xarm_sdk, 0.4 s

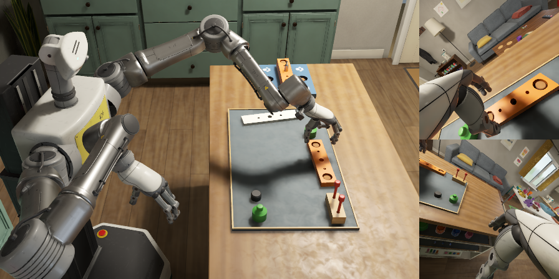R 378 -219 195, 0 0 -100, 98 -21 0, 104, tips 9 -10 133, 25 112 135, 7 113 135, -11 113 131. L 808 280 81, 0 1 -100, -97 -25 -1, 73, tips 11 -7 134, 26 -95 136, 7 -96 136, -11 -43 71. Base. Camera 699 -944 1052, -17 75 -63, 98 21 -2
right.set_servo_cartesian([378.3, -219.2, 195.4, -179.9, 0.1, 77.9])
right.set_gripper_position(850)
right.move_thumb(8.8, -10.0, 133.1)
right.move_index(24.9, 112.3, 134.9)
right.move_middle(6.5, 112.7, 135.3)
right.move_ring(-11.4, 113.1, 131.3)
left.set_servo_cartesian([808.2, 280.4, 80.7, -179.6, 0.5, -75.3])
left.set_gripper_position(595)
left.move_thumb(11.4, -6.7, 134.1)
left.move_index(25.7, -95.3, 135.7)
left.move_middle(7.0, -95.6, 135.7)
left.move_ring(-10.8, -43.3, 71.3)
base.move(0.0, 0.0, 0.0)

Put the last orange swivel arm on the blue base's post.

right.set_servo_cartesian([378.6, -219.6, 195.4, -179.8, 0.1, 77.9])
right.move_thumb(8.8, -9.9, 133.1)
right.move_index(24.9, 112.2, 134.9)
right.move_ring(-11.4, 113.0, 131.4)
left.set_servo_cartesian([822.2, 235.3, 48.5, -179.2, 0.2, -74.8])
left.move_thumb(11.7, -6.7, 134.2)
left.move_index(25.7, -95.5, 135.7)
left.move_middle(7.0, -95.8, 135.7)
left.move_ring(-10.8, -43.3, 71.5)
